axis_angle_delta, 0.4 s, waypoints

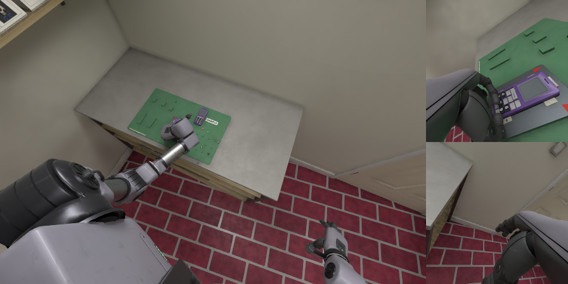R 428 -319 131, 0 0 -100, 100 0 0, 96, tips 15 -12 123, 26 105 124, 5 106 125, -16 106 122, -40 102 103. L 323 479 30, 5 2 -100, 48 -88 0, 6, tips 15 -31 109, 22 -61 110, 5 -43 72, -11 -40 64, -27 -37 58. Base. Head 45 68. Camera 201 40 889, 27 27 -92, 70 -71 0

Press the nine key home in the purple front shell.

right thumb: 0.0 0.0 0.0; index: 0.0 0.0 0.0; middle: 0.0 0.0 0.0; ring: 0.0 0.0 0.0
left position: 0.0 0.5 0.6; rotation: 0.90 0.43 0.00 0.8; gripper: 0.7; thumb: 0.0 0.0 0.0; index: 0.0 0.0 0.0; middle: 0.0 0.0 0.2; ring: 0.0 0.0 0.1; little: 0.0 0.0 0.1
base: 0.0 0.0 0.0
